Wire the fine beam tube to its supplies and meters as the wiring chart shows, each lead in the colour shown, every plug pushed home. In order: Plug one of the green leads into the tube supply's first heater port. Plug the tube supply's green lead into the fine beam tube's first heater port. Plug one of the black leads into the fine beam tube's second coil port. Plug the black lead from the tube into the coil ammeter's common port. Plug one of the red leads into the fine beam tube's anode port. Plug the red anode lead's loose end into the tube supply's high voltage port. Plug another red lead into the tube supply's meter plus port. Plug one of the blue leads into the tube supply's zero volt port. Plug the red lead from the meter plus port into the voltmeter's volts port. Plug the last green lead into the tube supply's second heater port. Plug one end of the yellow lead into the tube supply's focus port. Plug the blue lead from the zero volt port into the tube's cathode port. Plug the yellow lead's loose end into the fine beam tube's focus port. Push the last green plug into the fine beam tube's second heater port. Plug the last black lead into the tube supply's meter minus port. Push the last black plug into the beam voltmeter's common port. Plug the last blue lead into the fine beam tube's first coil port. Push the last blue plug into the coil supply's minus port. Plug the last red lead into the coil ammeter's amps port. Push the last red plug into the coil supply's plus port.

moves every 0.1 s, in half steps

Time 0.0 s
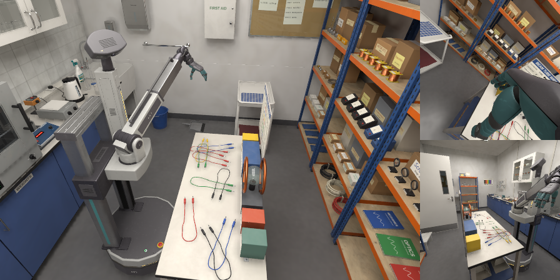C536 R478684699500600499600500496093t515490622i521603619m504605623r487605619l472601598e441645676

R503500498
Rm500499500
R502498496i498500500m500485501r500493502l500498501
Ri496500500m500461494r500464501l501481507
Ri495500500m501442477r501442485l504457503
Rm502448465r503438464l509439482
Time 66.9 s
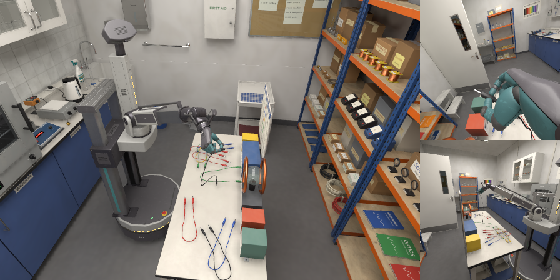C536 R516686471574563475467500406000t520536604i520557603m507532570r492529564l483531557e470667527

R468598423503486517500
R462600429503488517500
R457606454503488517500
R455612486503488517500
R458610524503490517500
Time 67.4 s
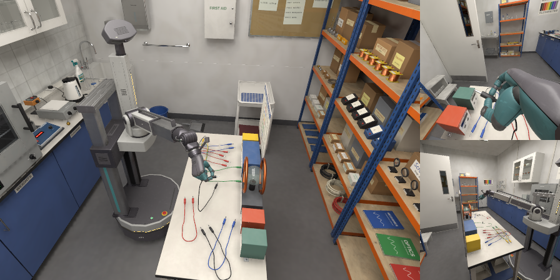C536 R506713457567573485478500402000t520536604i520557603m507532570r492529564l483531557e460687511

R467608552504492514500
R489608561503494512500
R517608558502494515500
R549602547502494515500
R569596534503496512500
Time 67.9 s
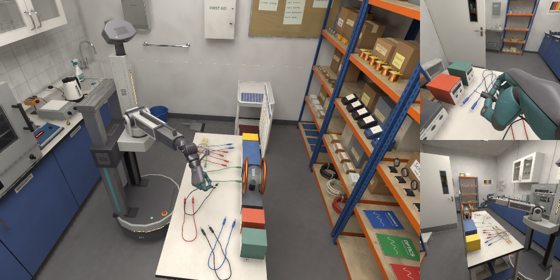C536 R505746472557582492486500401000t520536604i520557603m507532570r492529564l483531557e461709522

R574594524502496511500
R569594516502496511500
R561596506502496511500
R553594502502498511500
R545584500500498507500
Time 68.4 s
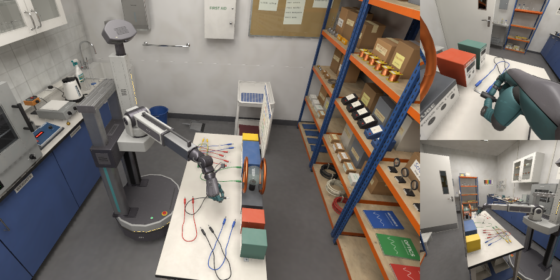C536 R522773475548587495489500401000t520536604i520557603m507532570r492529564l483531557e480729523

R538570497500498504500
R532546499
R525524498
R513508499t501507496i500493496
Rt501504497i500496497r500500498l501500500
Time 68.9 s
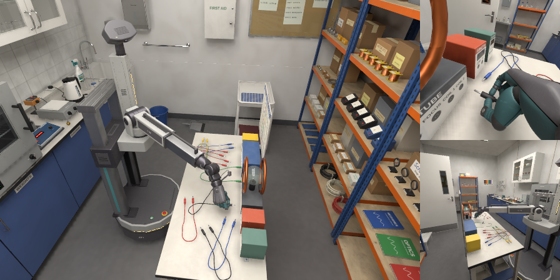C536 R530784474547588496490500400000t520536604i520557603m507532570r492529564l483531557e488739521

R501500502t500503497i500497498
Rm500500501r500500499l501500501
hold
Rt499503498
hold
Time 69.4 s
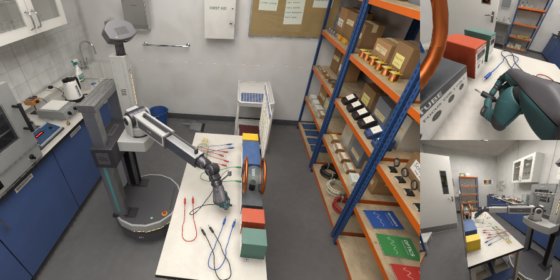C536 R530784475547588496490500401000t520536604i519558603m507532571r492529564l483530557e488739521

hold
hold
hold
R500498500
hold
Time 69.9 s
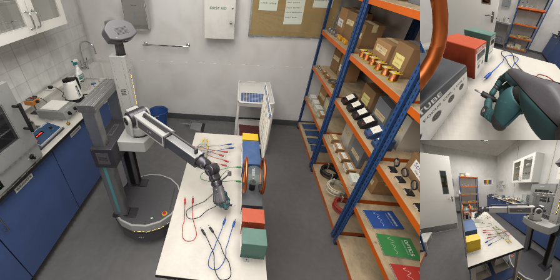C536 R530784475547588496490500401000t520536604i519558603m507532571r492529564l483530557e487738521

hold
R501500502
hold
R503500501
R512500500500496507500
R523498499500492512500
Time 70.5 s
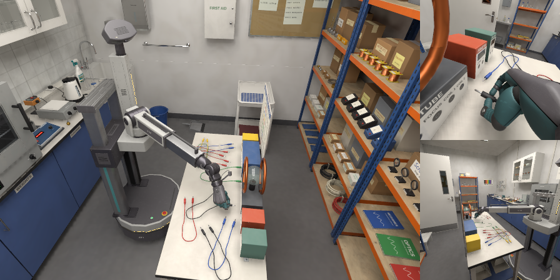C536 R530784475545589496491500400000t520536604i519558603m507532571r492529564l483530557e489738521

R529498498501492513500
R529500498502492511500
R525500498500496507500
R519500500
R514498500500500500500
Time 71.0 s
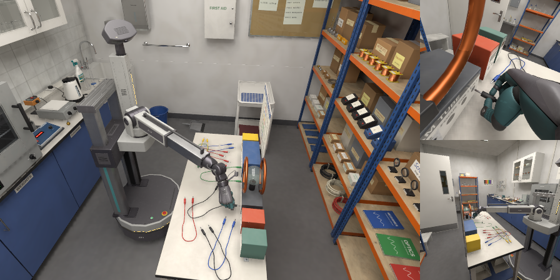C536 R536784474538593499496500400000t520536604i519558603m507532571r492529564l483530557e497736519

R512498500
hold
hold
hold
hold
R504500500t500506496i501493496m500500502r499501500l501500503
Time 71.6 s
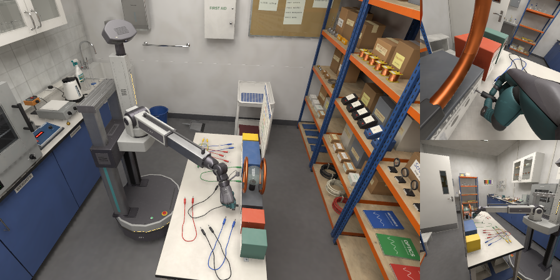C536 R538784474538593499496500400000t520536604i519558603m507532571r492529564l483530557e498736518

R509500499t500510494i502489493
R512500500t501511494m500501500r500500499l501501501
R516500499t501513493i502487492m500500499
R522502501t502516491i499485490
R524502504t504518489i500484488m500500499r500500498
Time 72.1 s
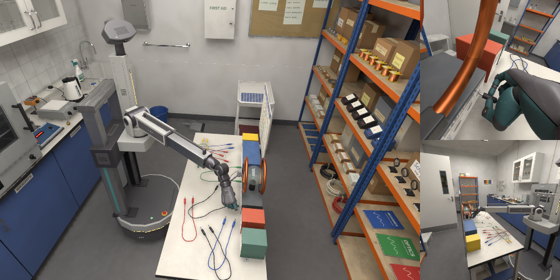C536 R541784473538592499496500400000t517536604i521556602m507532571r492529565l483531557e501736517

R525504503t505521485i503483487
R524504501t505523483i504482486
R522506501t505525480i505481484
hold
Rt504524481i505480483
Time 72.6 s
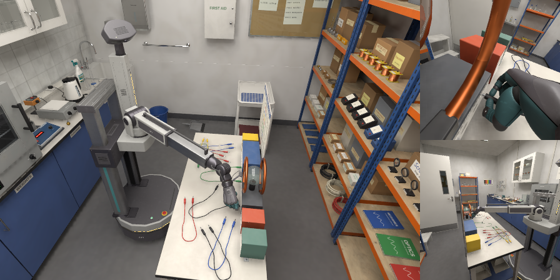C536 R543784473538592499496500400000t517537604i519556602m507533570r492529565l483531557e503737517

R514506500
hold
hold
hold
hold
hold
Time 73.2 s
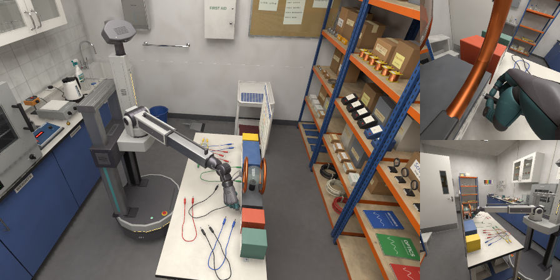C536 R543784473538592499496500400000t516538604i519556602m507533570r492529565l483531557e503737517

hold
R506506501t504520485i504483487
R499506503t501508495i501493496r500500499l500499500
R498506501t500499500i500501500r500500501l501500500
Rr499500500l500501500
Rt500498500i500501500r499500500l500501500
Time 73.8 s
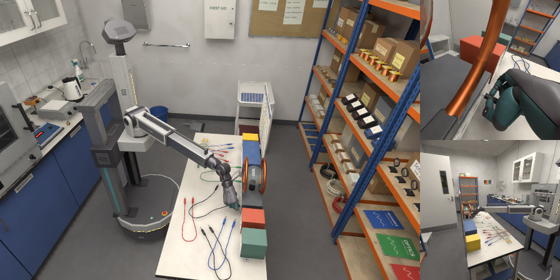C536 R543784473538592499496500400000t517537604i519557602m507533570r493529565l483531557e502736518

R497506502500500500500r500500499
R488506503500504493500t499497501i499503501
R478504502500508488500t499494500i499507502m500500503r500500503l500499504
R473500503500508488500t499493500i498507502m500502506r500501507l500498506
R476498503498506489500t501496499i499505502m499502508r499501506l500500506
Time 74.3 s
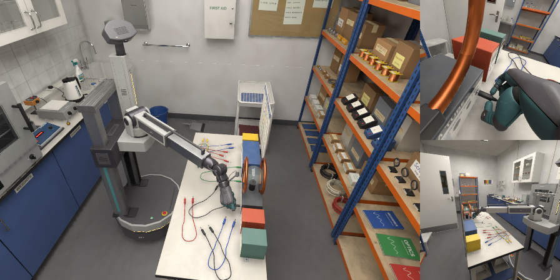C536 R539784474544590497492500400003t516531604i518564604m507533573r492529568l483531559e497738519

R485498502498504494500t501500500i500501501m499500509l500501508
Rm499502509r499501503l500502507
Rr500501503l500501505
Rt500502500i500498500m500503506r500501505l500501505
Rt500505499i500495499l500501504
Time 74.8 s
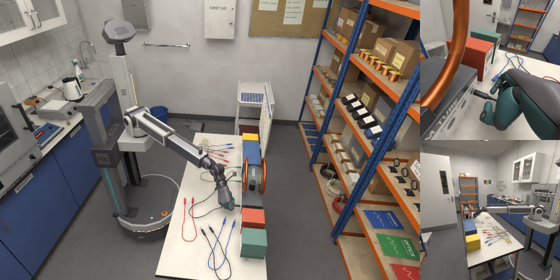C536 R537784474547588495490500401005t517531604i518565605m506536584r492531576l482532568e494739520

hold
Ri500495499
Rt500502500i501495499
Ri501495499
Rt500502500i501495499
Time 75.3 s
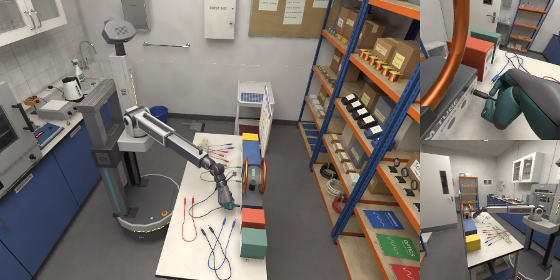C536 R537784474547588495490500401000t517536604i519557604m506537587r491532578l482532570e494739520

Rt500503500i500495499
Rt500504500i500497499
Rt501502499i501497498
Rt501508495i502491494m500499496r500499496l501500498
Rt502514491i503487490m500498496l502499496
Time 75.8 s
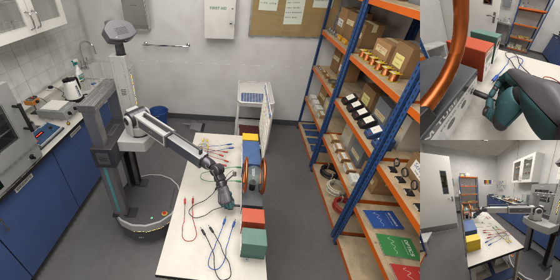C536 R537784474547588495490500401000t517538604i520553602m506536585r492531577l482532569e494739520

R503500501t501511493i502490493m500498496r500499496
R507502500m500498496r500499496l501499496
R512502500t502512493i502490493m500498496r500499496l501499496
R516502499t502513492m500499496r500499496
R521502499i503489492m500499496r500499496l501500497
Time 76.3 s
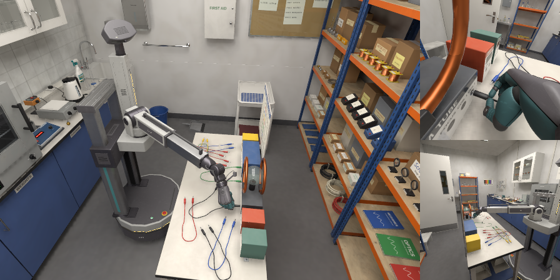C536 R537784473547588495490500401000t516538604i520553602m507533579r492530572l483530563e495739520

R524504501t503514491m500499496r500499496l501500497
R527504502i503488491m500499496r500499496
R527504502t503515490m500499496r500499496l501500498
hold
Rt503516489i503487491m500500497r500500496l500501498
hold
Rm500500497r500500497
